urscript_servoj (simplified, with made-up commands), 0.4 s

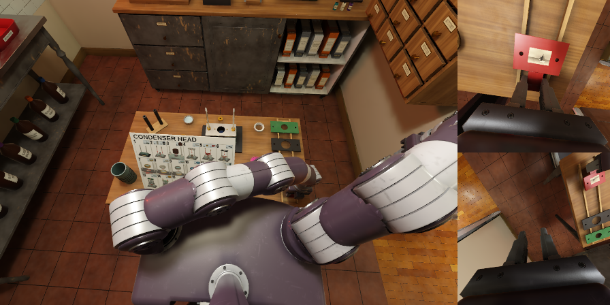R joints 56 25 39 67 0 50 -40, 317 -565 310, 0 1 -100, 27 96 1, 29. L joints -66 80 18 45 0 36 -115, 264 -268 50, 0 -1 -100, -1 -100 1, 27. Torso joints 840. Base. Head 3 63. Camera 5 -1 935, 45 3 -89, 5 -100 0
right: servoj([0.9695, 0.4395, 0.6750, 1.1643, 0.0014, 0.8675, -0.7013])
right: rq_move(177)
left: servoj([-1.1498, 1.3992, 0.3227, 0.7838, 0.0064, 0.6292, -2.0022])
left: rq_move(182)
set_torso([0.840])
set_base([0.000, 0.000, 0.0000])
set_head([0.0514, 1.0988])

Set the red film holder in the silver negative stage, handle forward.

left: servoj([-1.1503, 1.2556, 0.3579, 0.8846, 0.0055, 0.6425, -2.0013])
left: rq_move(252)
set_head([0.0499, 1.0973])
